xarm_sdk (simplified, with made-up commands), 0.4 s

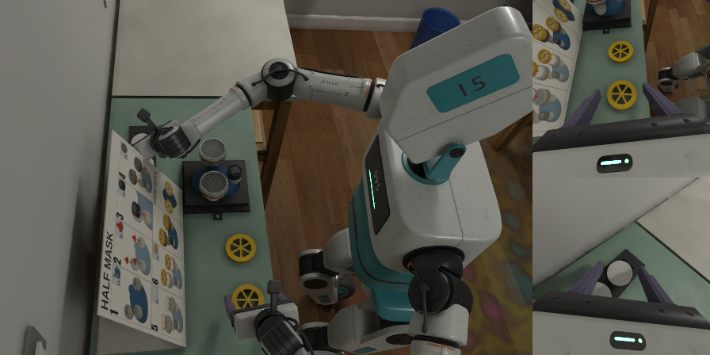R 705 -280 886, 44 -56 -70, -71 -69 10, 82. L 382 166 896, 16 -61 -78, -97 -26 0, 98. Camera 480 571 1975, -10 -57 -82, -99 -1 13
right.set_servo_cartesian([704.9, -279.8, 885.8, 172.1, -44.8, -40.3])
right.set_gripper_position(545)
left.set_servo_cartesian([382.1, 166.0, 895.7, -179.9, -39.1, -75.2])
left.set_gripper_position(652)

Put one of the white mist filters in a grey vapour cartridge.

right.set_servo_cartesian([705.8, -280.1, 879.1, 172.2, -44.8, -40.3])
left.set_servo_cartesian([382.1, 165.9, 895.8, -179.9, -39.1, -75.2])
